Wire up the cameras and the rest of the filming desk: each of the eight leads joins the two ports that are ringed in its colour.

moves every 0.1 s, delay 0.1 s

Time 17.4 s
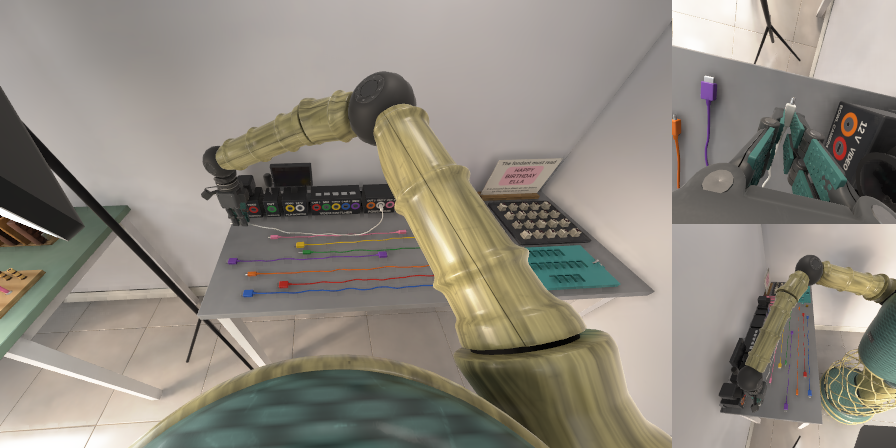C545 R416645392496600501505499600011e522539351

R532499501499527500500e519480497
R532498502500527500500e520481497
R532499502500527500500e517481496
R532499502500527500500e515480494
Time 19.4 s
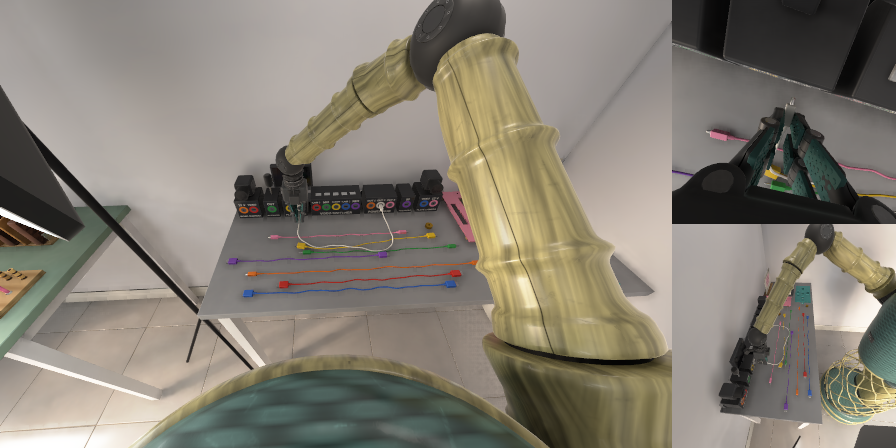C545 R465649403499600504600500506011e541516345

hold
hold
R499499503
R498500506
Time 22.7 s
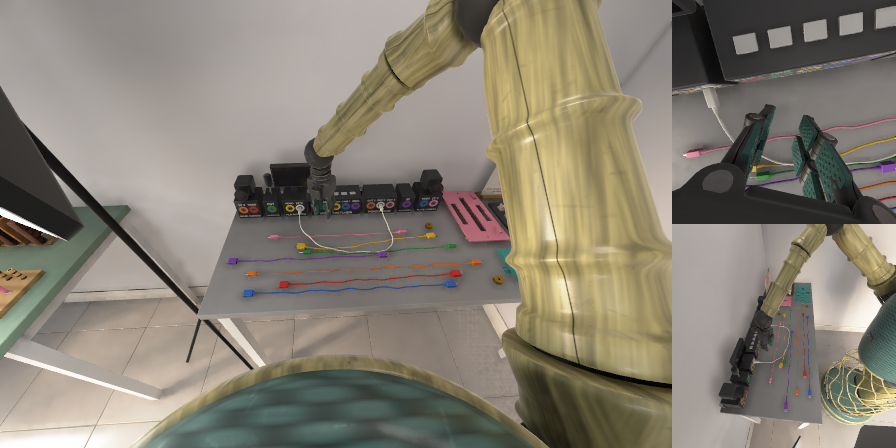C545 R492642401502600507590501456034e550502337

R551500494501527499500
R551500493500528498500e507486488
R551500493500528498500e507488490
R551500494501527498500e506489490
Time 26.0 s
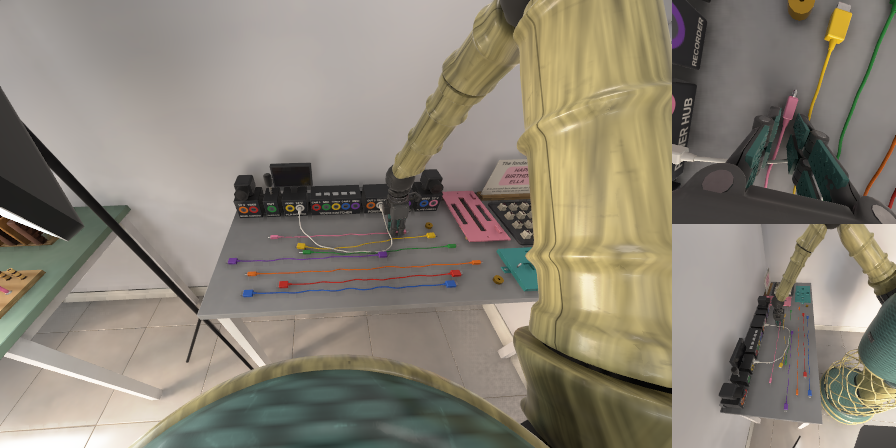C545 R555659394512599501506500400020e560498334

hold
hold
hold
hold
R502488500
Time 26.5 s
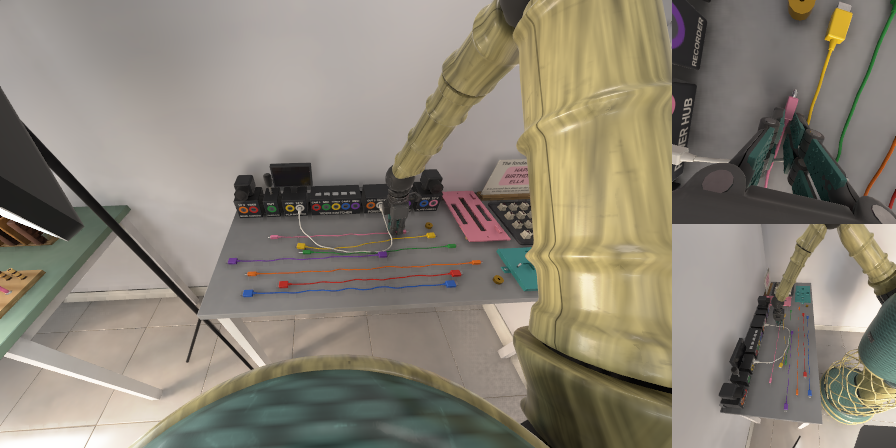C545 R555659394512599501506500400011e560498334

R505475501
R510468501500498500500
R514469502500494500500
R517480503499486500500
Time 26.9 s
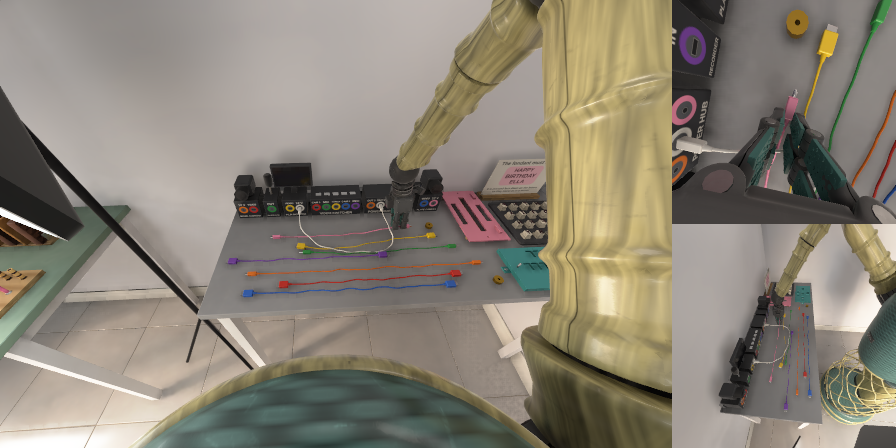C545 R558650395512599501508500400011e564493329

R519491503499478500500e534497493
R522497503500474500500e538501494
R524498503500474500500e539503494
R524499503500474500500e540505493
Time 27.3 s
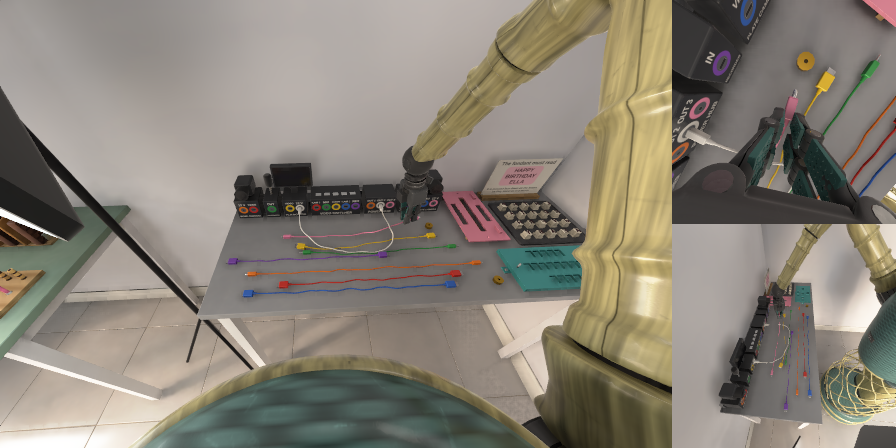C545 R566644396511599504536500407011e578490325

R524500503500473500500e541507492
R524500503500473500500e542508491
R525499503500473500500e543509490
R525499502500473499500e544512488
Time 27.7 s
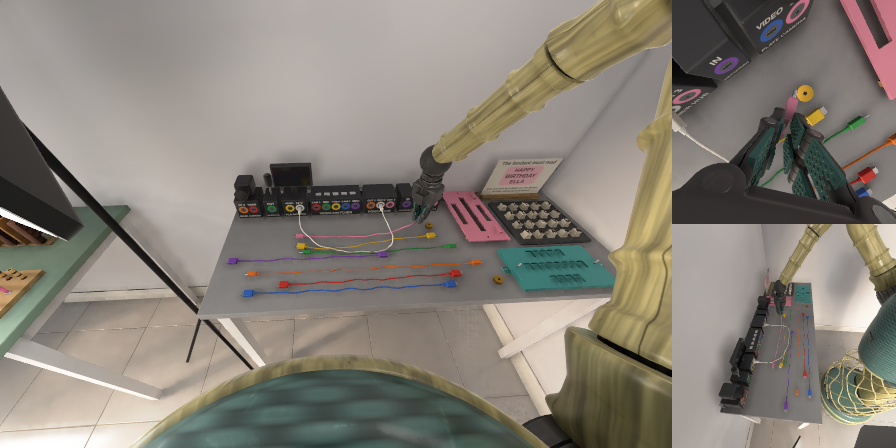C545 R577644398508599508571500429011e596493321

R524500502501473499500e545514487
R524500503501473500500e544516486
R523500504500473500500
R521501505500474500500
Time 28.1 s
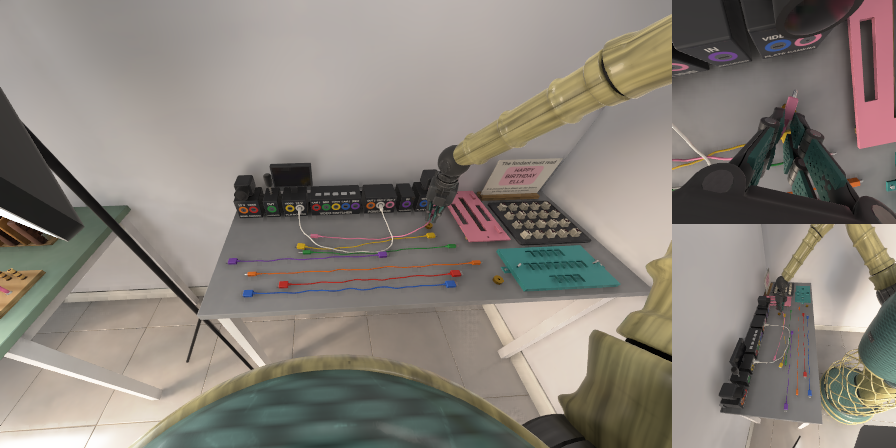C545 R588644399505599512593500464011e616499316

R519502507500475500500
R516506510500480500500
R513509514500487500500e519522502
R507510515500493500500e509518507
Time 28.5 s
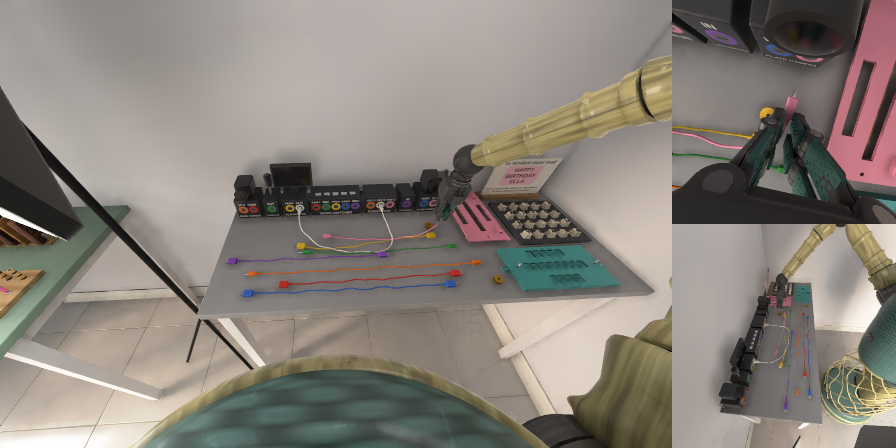C545 R597645403500599512600500499011e631509312

R503508514e501512509
R500505509e497506508
R499502504e498503504
Re500501501
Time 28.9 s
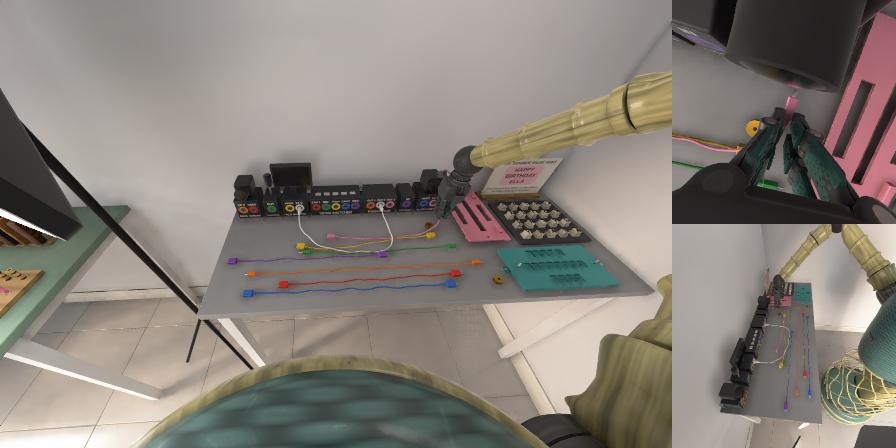C545 R599649408499599512600500506011e633515315

hold
hold
hold
hold
hold
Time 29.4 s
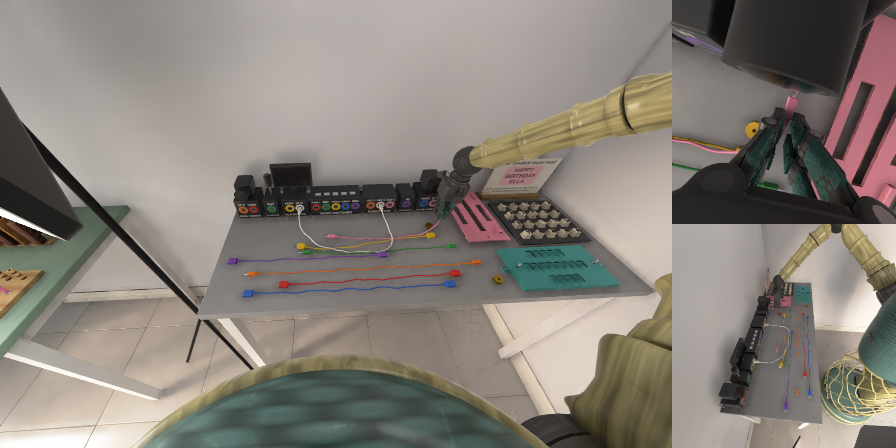C545 R599649409499599512600500506011e633515315

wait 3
R500499503
R500499507
R499499509
R499499509
R500499508
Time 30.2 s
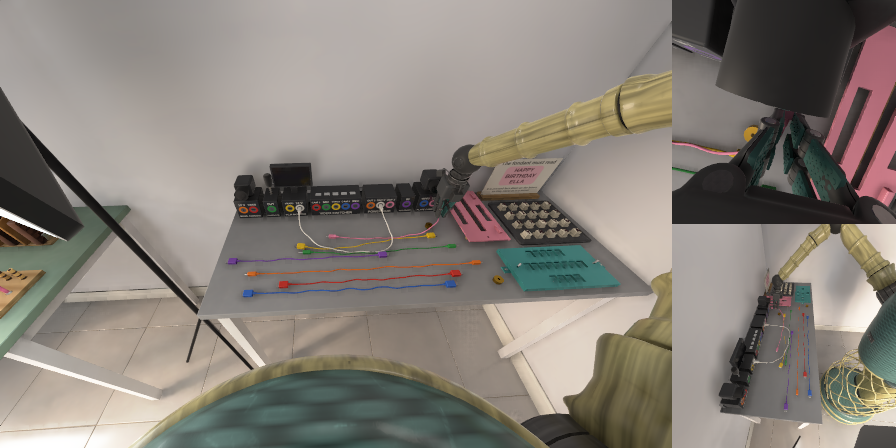C545 R599649411499599512600500506011e632516317

R500500506
R499500505
R499500506
R499501508
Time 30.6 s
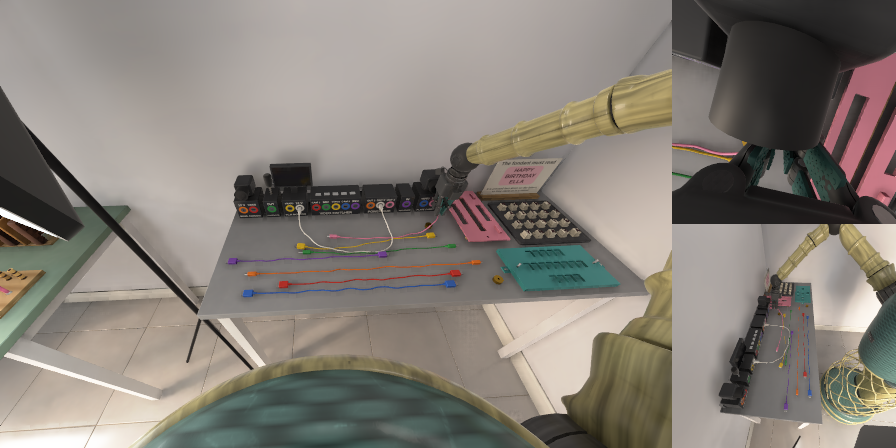C545 R599649414499599512600500506011e631517318

R500501509
R500501510
R499502510
R499502508
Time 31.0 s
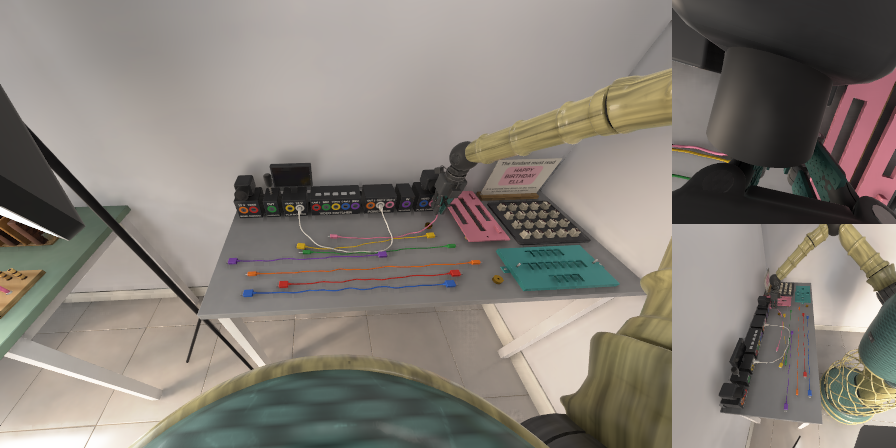C545 R599649416499599511600500506011e631518320

hold
R500502504
R500501502
R499501501
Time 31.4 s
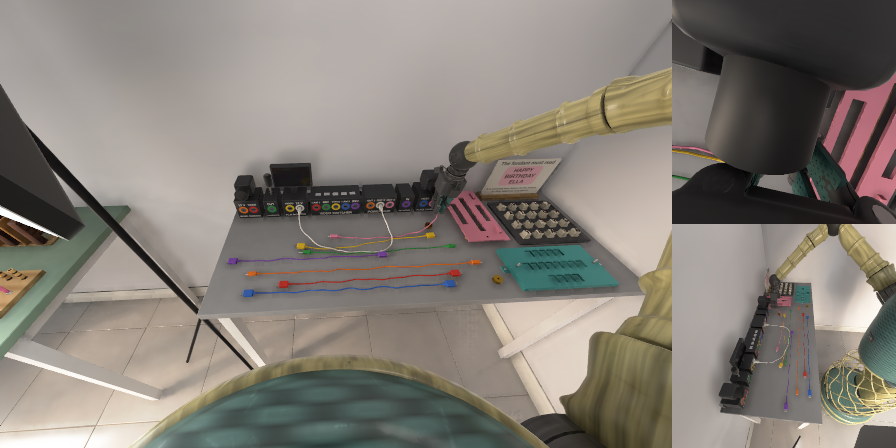C545 R599649416499599511600500506011e631518320

hold
hold
R499501501501500500510
R499499499501500500508
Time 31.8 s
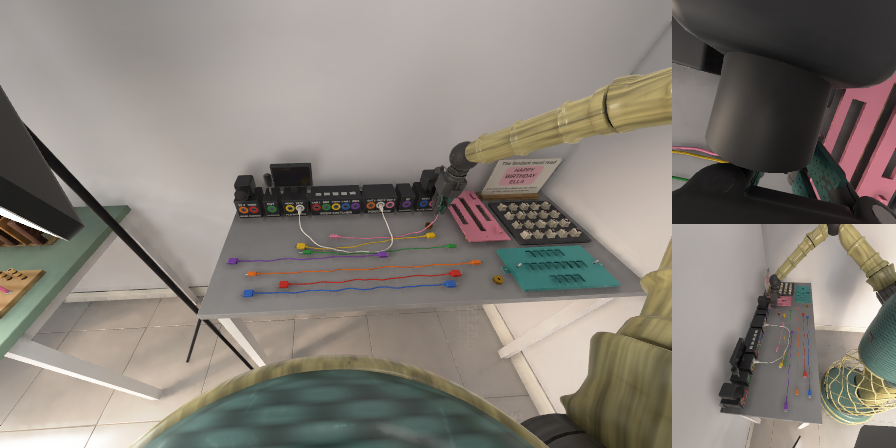C545 R599649415499599512600500505011e630517319

R498491493e505494491
R496481487500501500514e505487486
R491480484500509500500e494480490
R483487485499518500500e480476498
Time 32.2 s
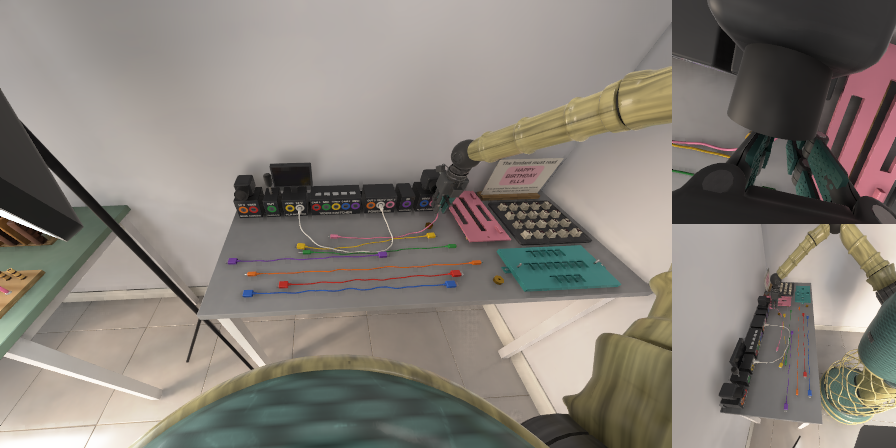C545 R598645413499599513600500505022e631514316

R475494488498524500500e469476506
R472498489498527500500e462478510
R472500488498528500500e460479511
R473499488499528500500e460481510
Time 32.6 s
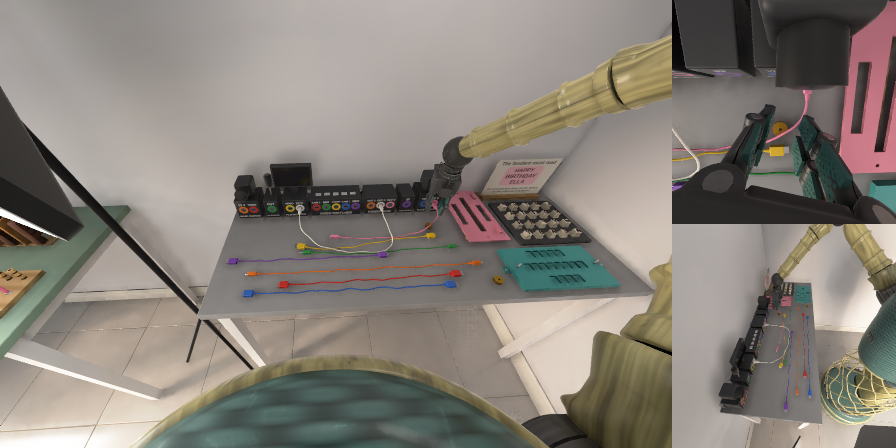C545 R589642407503599510596500472034e619504317

R471499489499527501500e460482508
R471500488499527501500e460485508
R472500488499528501500
R472499489499528501500
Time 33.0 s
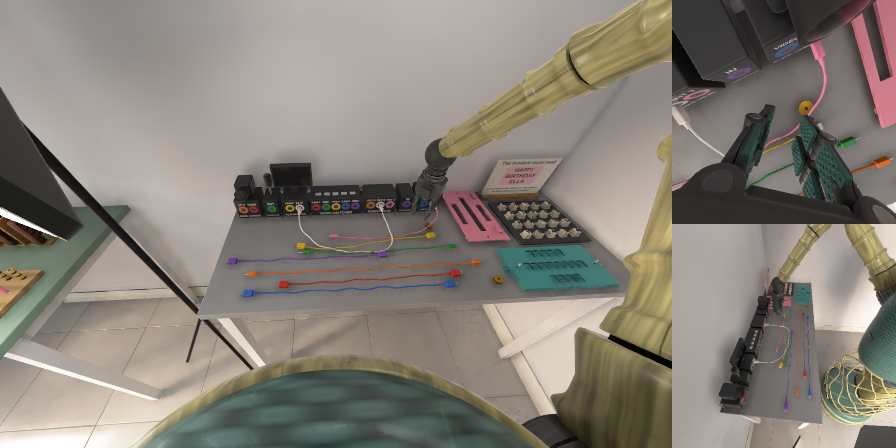C545 R577642401506600507576500435034e601496321

R472500488499527501500
R472500488499527501500e465491503
R471500489499528502500
R471500489500528502500
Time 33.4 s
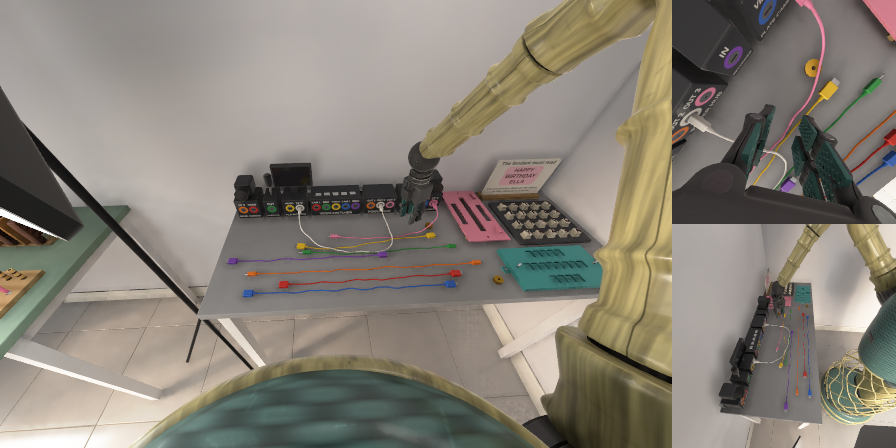C545 R565642396507600503542500409034e584491323

R471501488500527501500
R471501488500526501500
R474504489500523502500e474497501
R478507490500518502500e480500503
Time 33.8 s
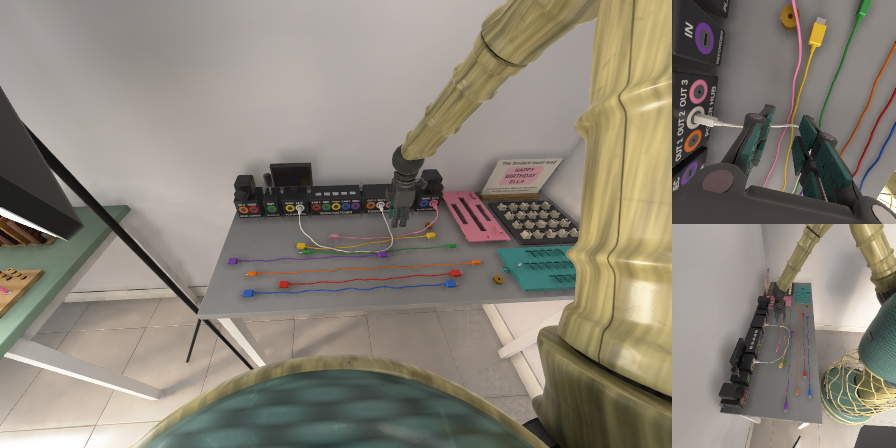C545 R552643391506600500501500400034e567487323

R482509492500510501500e483503504
R484509494
R490506496
R496503498
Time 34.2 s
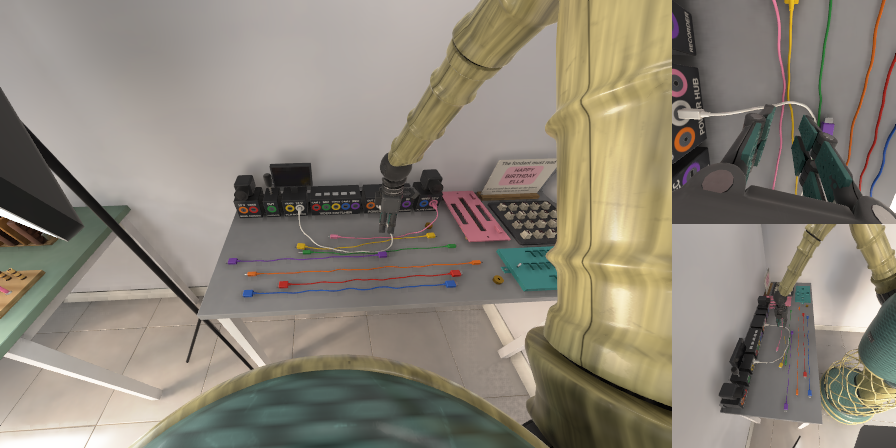C545 R543646387504600500484500401034e559488325

hold
R499500500
R499500500
hold
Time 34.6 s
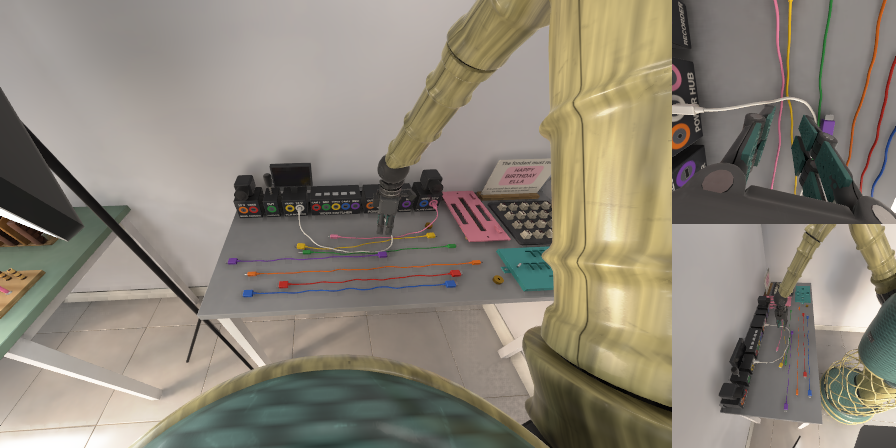C545 R542647387504600500484500401034e558488325

hold
hold
R493493500
R487488501
R487495501
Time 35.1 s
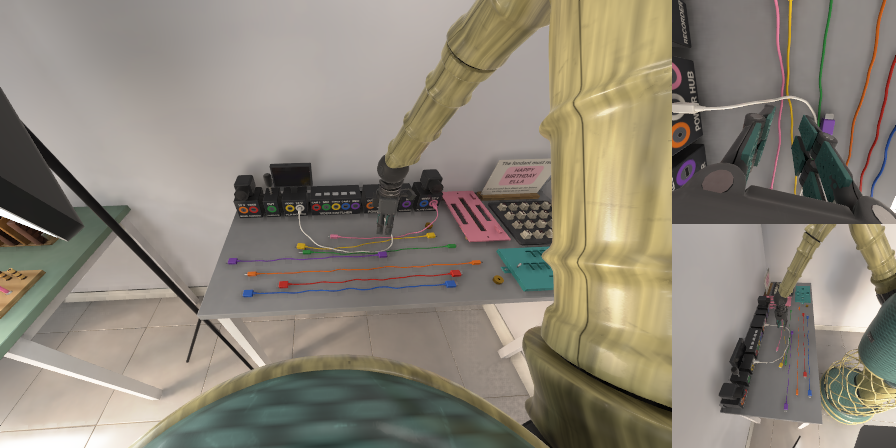C545 R541646387504600499484500401034e557488324

R490506501
R495508501
R498504500
hold
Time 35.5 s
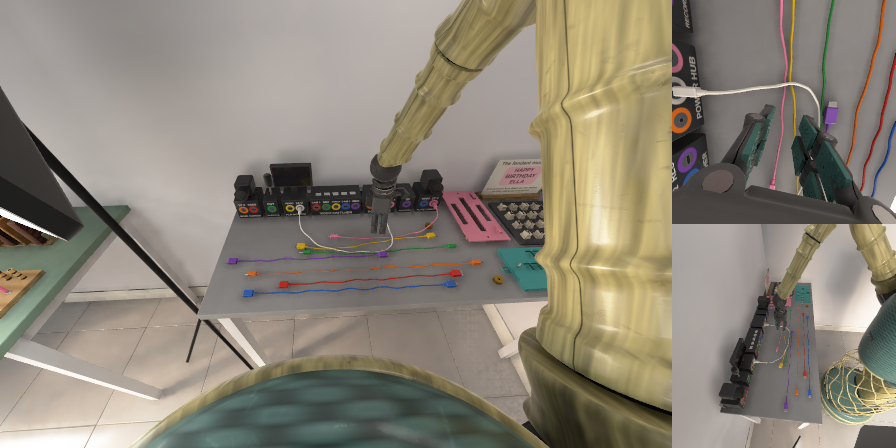C545 R537647387504600499484500401034e554488325

R499500499
hold
hold
hold
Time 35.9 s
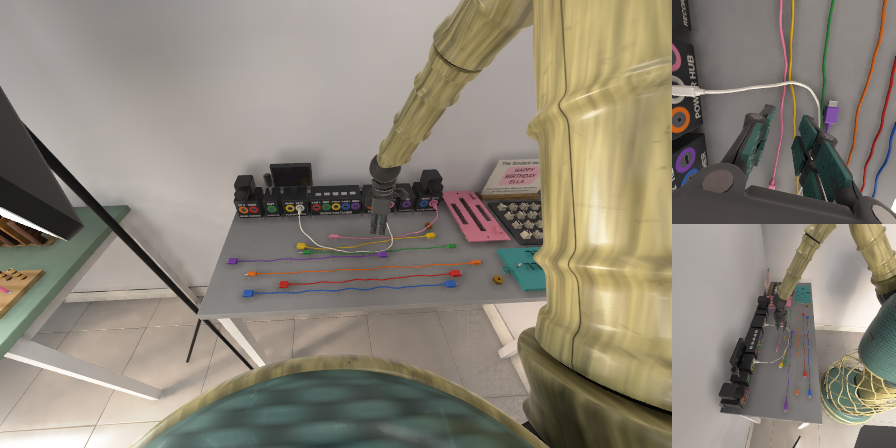C545 R536647387504600499484500401034e554488325

hold
Re514502502
Re523504503
R500500500499500501500e523504503
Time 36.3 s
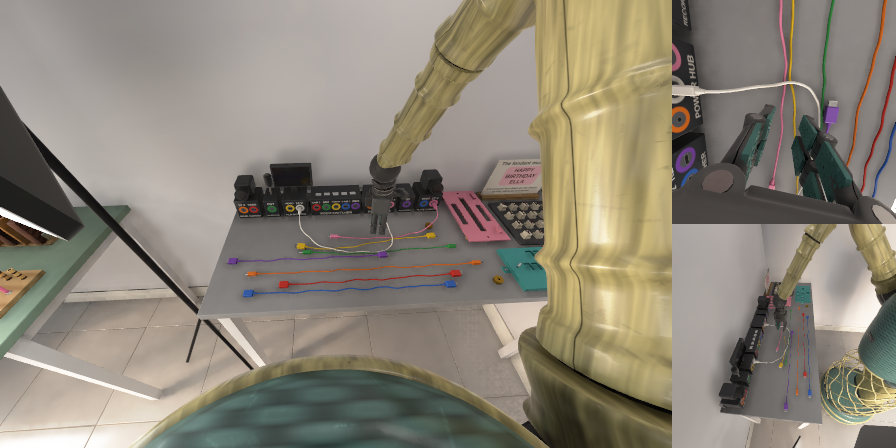C545 R537647387504600499484500401034e556489326

R500500500e521504503
Re522505503
Re523505503
Re523506503
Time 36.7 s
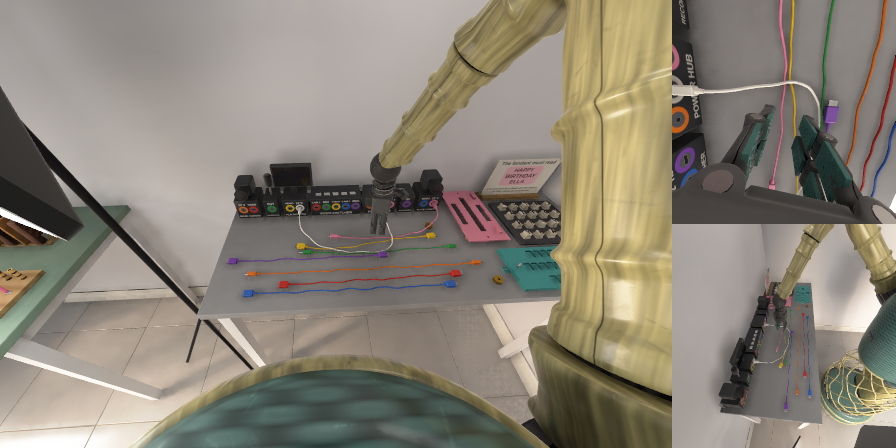C545 R537647387503600499484499401034e566491327

Re524507502
Re524508502
Re524509503
Re525510503
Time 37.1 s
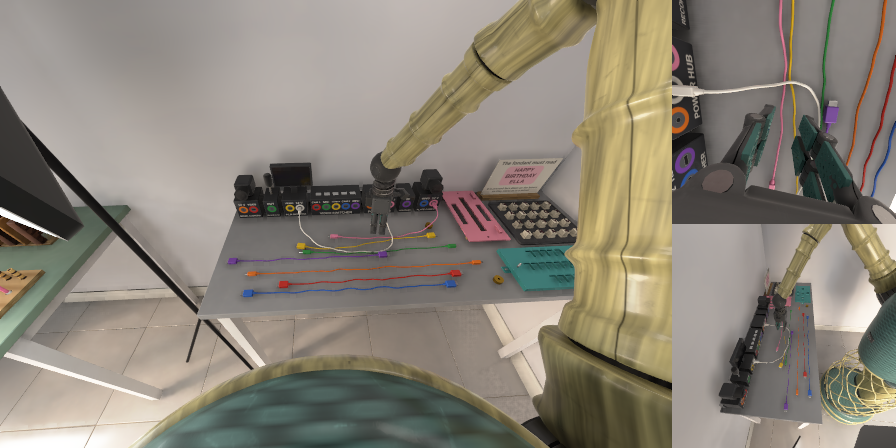C545 R537647387504600499484499401034e576493328

R500501499e525511503
Re526512503
Re526513503
Re526514503
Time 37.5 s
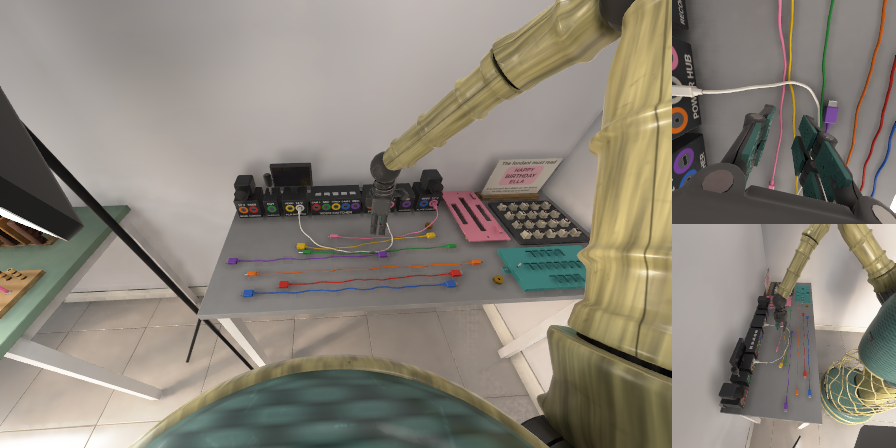C545 R537647387503600499484499401034e587498329

R499500500e526516503
Re526517502
Re526518502
Re527519502
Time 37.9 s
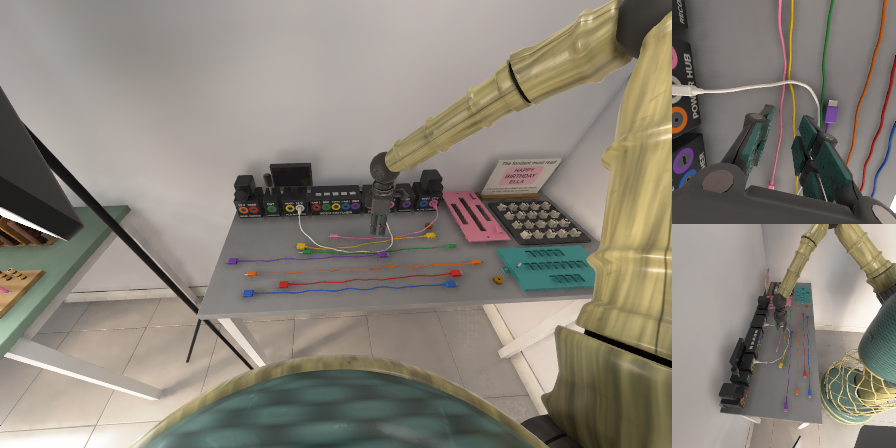C545 R536647387503600499484500401034e598505330

Re526521503
Re525522502
Re524523502
Re523524502
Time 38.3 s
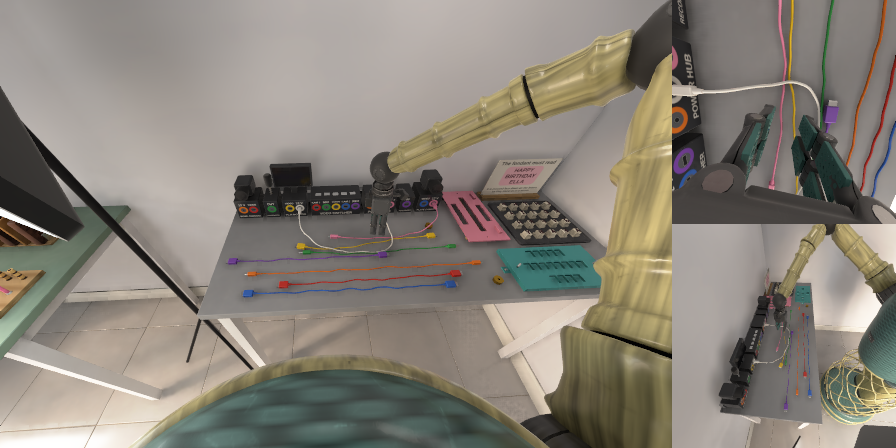C545 R536647387503600499484500401034e609514331

Re523525502
R500501499e522525501
Re520526501
Re519527501
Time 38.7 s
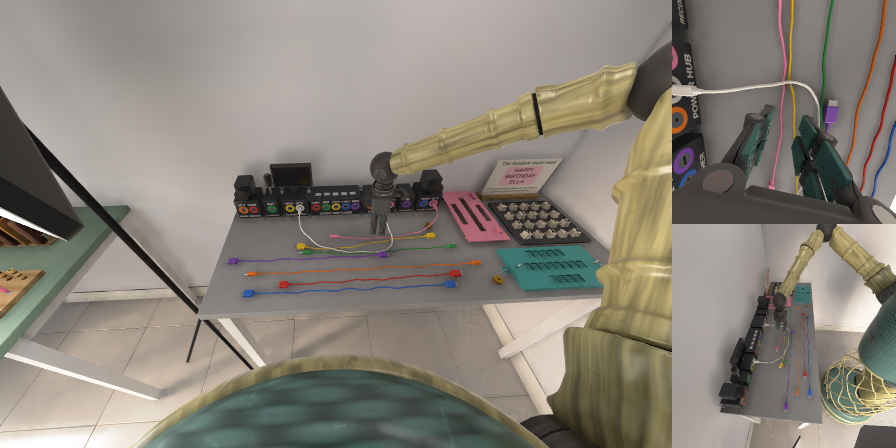C545 R536647387503600499484500401034e619524332

R499500500e518527501
Re517527501
Re516528501
Re514528501
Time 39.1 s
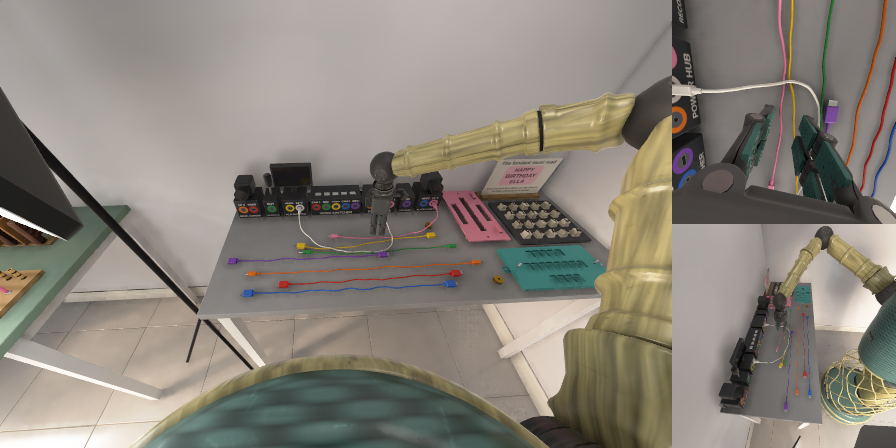C545 R536647387503600499484500401034e627536332

Re514528500
Re512528500
Re511527500
Re510527500
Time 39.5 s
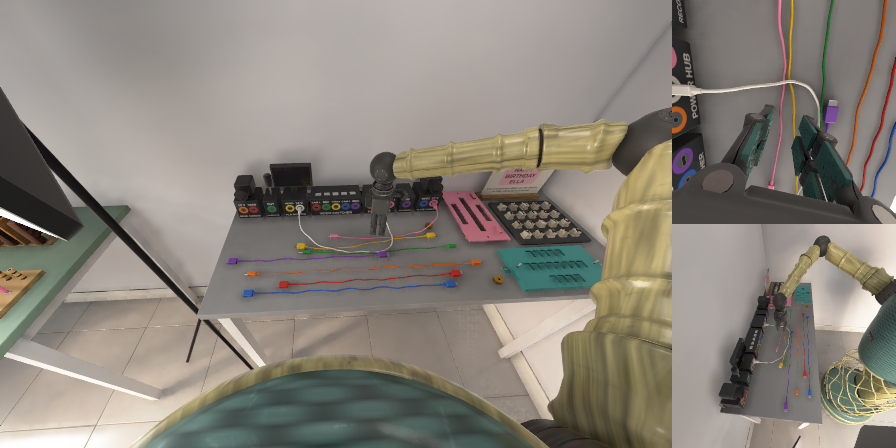C545 R536647387503600499484500401034e633548332

Re509528500
Re507527500
Re507526499
R499500499e505528500
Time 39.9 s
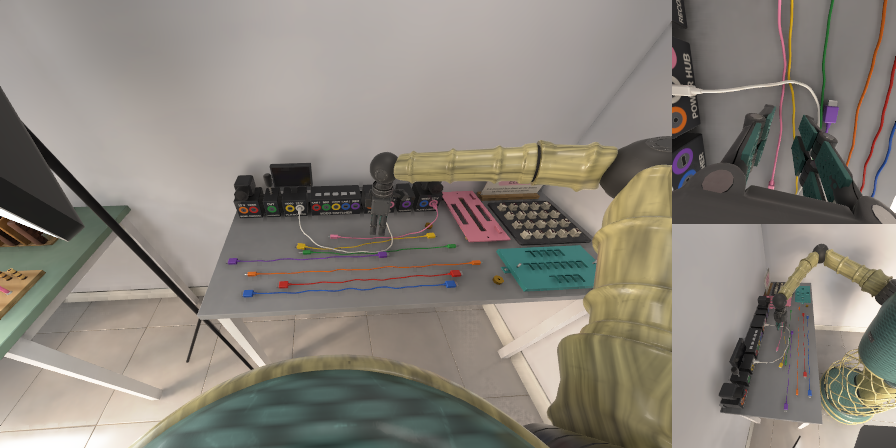C545 R536647387503600499484500401034e638560332

Re506528499
Re505528499
Re504527499
R499501500e501526500
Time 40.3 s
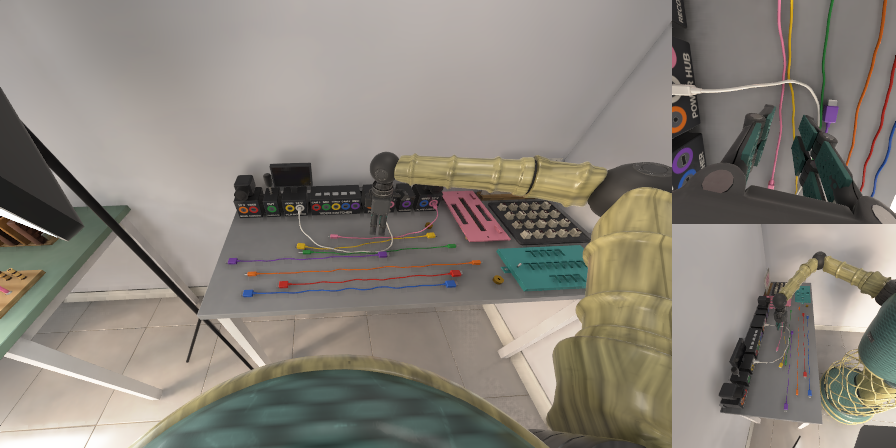C545 R536647387503600499484500401034e640572332

hold
R500500500500500499486
R500499499503500498500
R499501496507499497500
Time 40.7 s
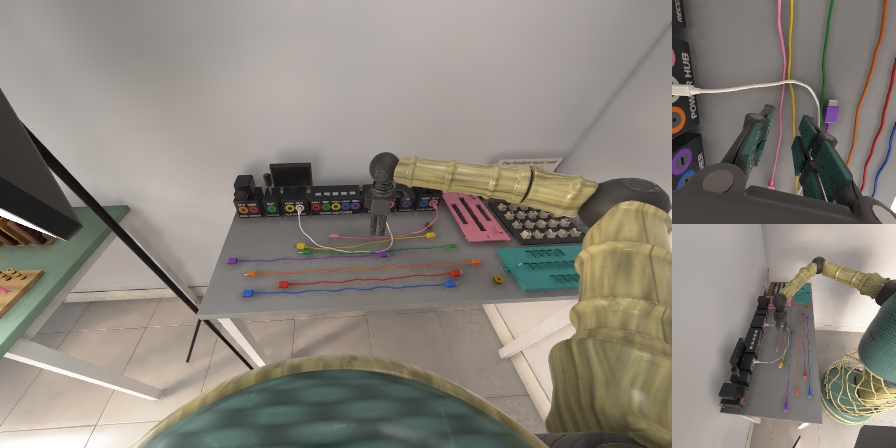C545 R536647387504600499484500401033e641578331

R500502494512498495500
R501503493515497493500
R500503493516497493500
R499503493516496493500
